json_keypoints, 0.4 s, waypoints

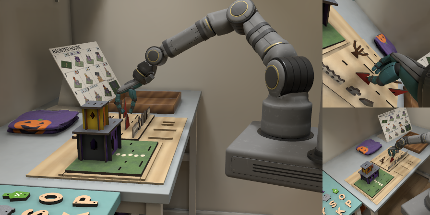R 604 -61 79, 0 0 -100, 96 29 0, 16, tips 13 25 105, 18 54 105, 3 54 106. Base. Camera -94 1107 415, 42 -88 -23, -90 -43 -1
{"arm": {"points": [604.0, -61.7, 199.0, 586.8, -66.3, 78.9, 621.3, -55.9, 79.0], "thumb": [12.5, 25.2, 104.6], "index": [17.6, 53.5, 105.4], "middle": [3.3, 54.0, 105.6]}, "base": [0.0, 0.0, 0.000]}

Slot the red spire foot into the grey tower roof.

{"arm": {"points": [603.2, -60.0, 155.6, 586.7, -65.4, 35.5, 621.1, -55.3, 35.7], "thumb": [12.8, 24.6, 104.0], "index": [17.5, 53.6, 104.7], "middle": [3.4, 53.4, 105.9]}}
